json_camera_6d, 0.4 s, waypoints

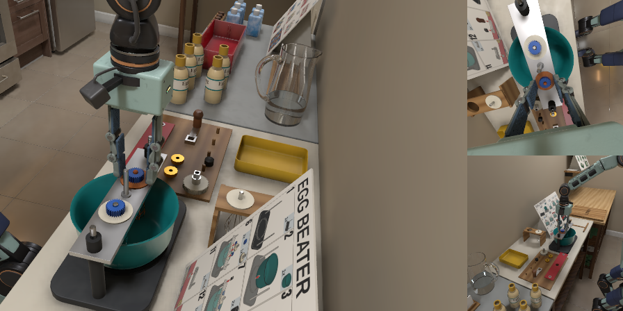R -160 18 622, -15 79 59, -98 -22 4, 42. Base. Camera 1380, 15 -79 -59
{"arm": {"position": [-0.160, 0.018, 0.622], "rotation": [-0.163, 0.567, -0.808, -0.975, -0.217, 0.044], "gripper": 0.042}, "base": [0.000, 0.000, 0.000]}

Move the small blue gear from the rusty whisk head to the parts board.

{"arm": {"position": [-0.160, 0.018, 0.622], "rotation": [-0.163, 0.567, -0.807, -0.975, -0.216, 0.045], "gripper": 0.002}, "base": [0.000, 0.000, 0.000]}
